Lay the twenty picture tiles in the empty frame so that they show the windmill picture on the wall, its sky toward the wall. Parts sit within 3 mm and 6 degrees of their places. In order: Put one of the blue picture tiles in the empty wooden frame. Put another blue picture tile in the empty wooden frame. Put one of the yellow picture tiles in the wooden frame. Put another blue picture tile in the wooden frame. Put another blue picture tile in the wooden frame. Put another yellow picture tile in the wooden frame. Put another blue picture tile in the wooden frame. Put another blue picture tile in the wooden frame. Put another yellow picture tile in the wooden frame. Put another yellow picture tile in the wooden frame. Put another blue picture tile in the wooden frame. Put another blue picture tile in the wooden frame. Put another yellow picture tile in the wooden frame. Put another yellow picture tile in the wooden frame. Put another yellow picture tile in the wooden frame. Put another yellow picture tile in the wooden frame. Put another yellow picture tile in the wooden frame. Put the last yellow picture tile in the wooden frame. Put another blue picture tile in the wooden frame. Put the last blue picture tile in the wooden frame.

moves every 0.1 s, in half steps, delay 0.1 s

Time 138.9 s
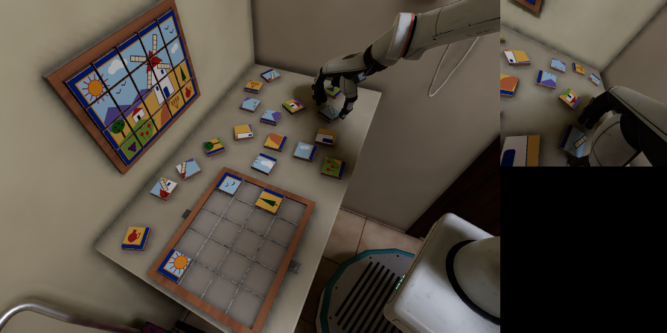C552 R552640413500600500441500581067t521523677i534610678m509611678r486557594l470555585e605521307

R500518497i500489500m500488500
R501508498t500505500i500495500m500494500
Rt500501500m500499500
Rt501508499i500498500m500498499r500501499l500500499
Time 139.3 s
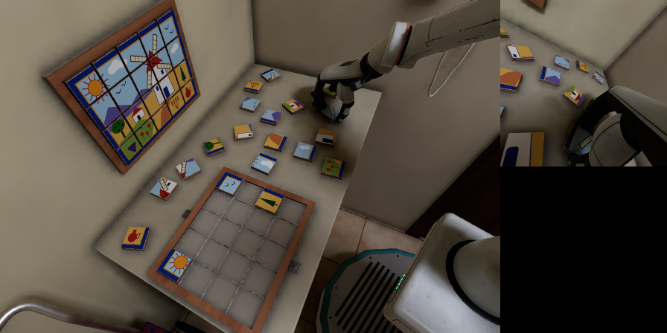C552 R552644413500600500440500580052t521528677i534602678m509602679r486557594l470555585e605522309

Rt501514498i499494499m500494498r500500496l501500496
Rt501518496i499492498m500492497
Ri499492498r500500496l501501496
Rt501519496i499490498m500490497r500500496l501501496
R498492499r500500496
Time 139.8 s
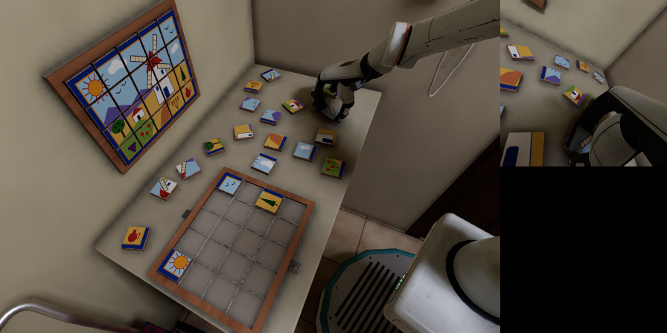C552 R552644413500600500440500580050t521530677i534601678m509601678r486557590l470555581e605522309

R498482499r500501496l500501497
R501470498m499491498r499501496l500501497
R501466498
R497472495r499501496l500501497
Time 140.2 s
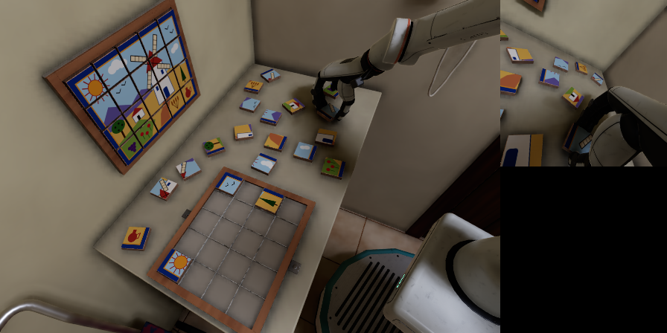C552 R552642413500600500440500580049t521530676i534601678m509601678r486557585l470557577e605522307

R492480491500502500500
R486480483500506500500
R481478479500508500500r500502498l500501498
R476480475500508500500
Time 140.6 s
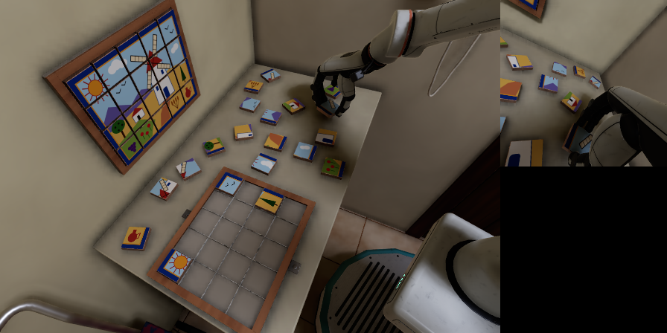C552 R550636411500600500442500581049t521530676i534601678m509601678r486558581l469558573e606521303

R475488471500508500500
R475494471500510500500r500502499
R475496471500510500500
R476498472499508502500
